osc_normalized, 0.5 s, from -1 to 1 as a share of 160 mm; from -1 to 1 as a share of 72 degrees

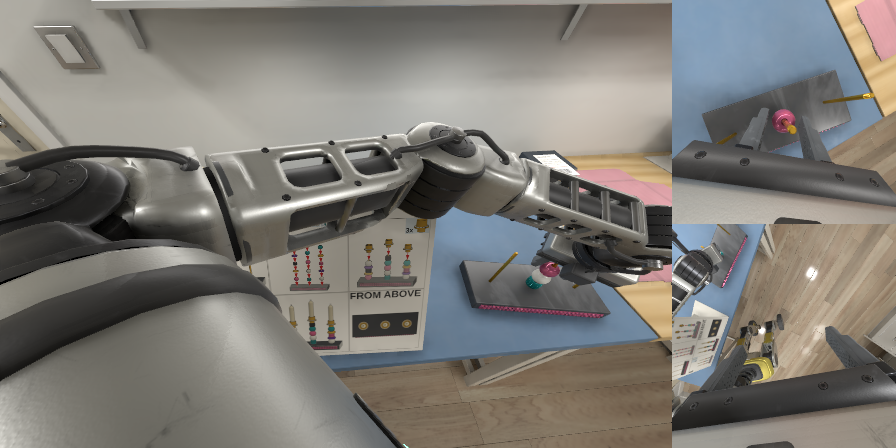R 346 -312 523, 0 0 -100, 0 -100 0, 110. L 587 -76 101, 42 7 -91, 14 -99 -1, 42. Base. Head 44 48. Camera 97 55 517, 48 47 -74, 70 -72 0

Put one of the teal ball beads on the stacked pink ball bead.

[0.000, 0.000, 0.000, 0.000, 0.000, 0.000, -1.00, -0.053, 0.176, 0.570, -0.002, 0.000, 0.038, 0.23, 0.000, 0.000, 0.000, 0.000, 0.000]
